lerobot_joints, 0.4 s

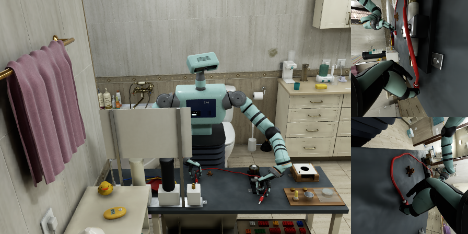R joints 28 34 -43 115 69 -72 -28, 399 -42 20, 42 5 -90, -12 99 0, 13, tips 13 21 104, 13 58 105, 6 36 62. L joints 33 46 -20 68 120 -72 -104, 573 308 29, 65 -14 -74, 21 98 0, 14, tips 13 -20 105, 13 -58 105, 6 -37 63. Torso joints 303. Base. Camera 1912 -23 1089, -91 -7 -41, -5 100 -5
{"right_j1.pos": 28.4, "right_j2.pos": 33.9, "right_j3.pos": -42.6, "right_j4.pos": 114.7, "right_j5.pos": 69.4, "right_j6.pos": -71.9, "right_j7.pos": -27.6, "right_grip.pos": 17, "right_thumb_x.pos": 12.7, "right_thumb_y.pos": 21.1, "right_thumb_z.pos": 104.4, "right_index_x.pos": 12.9, "right_index_y.pos": 58.1, "right_index_z.pos": 104.9, "right_middle_x.pos": 5.7, "right_middle_y.pos": 36.2, "right_middle_z.pos": 62.0, "left_j1.pos": 33.3, "left_j2.pos": 46.3, "left_j3.pos": -19.5, "left_j4.pos": 67.9, "left_j5.pos": 119.7, "left_j6.pos": -72.2, "left_j7.pos": -104.2, "left_grip.pos": 18, "left_thumb_x.pos": 12.5, "left_thumb_y.pos": -20.5, "left_thumb_z.pos": 104.5, "left_index_x.pos": 12.8, "left_index_y.pos": -58.0, "left_index_z.pos": 104.8, "left_middle_x.pos": 5.7, "left_middle_y.pos": -36.9, "left_middle_z.pos": 62.6, "t1.pos": 303.3, "forward.pos": 0.0, "left.pos": 0.0, "turn_left.pos": 0.0}

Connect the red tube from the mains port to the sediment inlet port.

{"right_j1.pos": 27.8, "right_j2.pos": 33.6, "right_j3.pos": -42.9, "right_j4.pos": 113.9, "right_j5.pos": 68.6, "right_j6.pos": -70.8, "right_j7.pos": -28.7, "right_grip.pos": 16, "right_thumb_x.pos": 12.6, "right_thumb_y.pos": 21.2, "right_thumb_z.pos": 104.4, "right_index_x.pos": 12.5, "right_index_y.pos": 58.4, "right_index_z.pos": 105.1, "right_middle_x.pos": 5.7, "right_middle_y.pos": 36.7, "right_middle_z.pos": 61.5, "left_j1.pos": 33.0, "left_j2.pos": 45.6, "left_j3.pos": -19.5, "left_j4.pos": 67.0, "left_j5.pos": 119.3, "left_j6.pos": -71.9, "left_j7.pos": -105.2, "left_grip.pos": 18, "left_thumb_x.pos": 12.5, "left_thumb_y.pos": -19.8, "left_thumb_z.pos": 104.7, "left_index_x.pos": 12.7, "left_index_y.pos": -58.1, "left_index_z.pos": 104.8, "left_middle_x.pos": 5.7, "left_middle_y.pos": -36.9, "left_middle_z.pos": 62.7, "t1.pos": 303.4, "forward.pos": 0.0, "left.pos": 0.0, "turn_left.pos": 0.0}
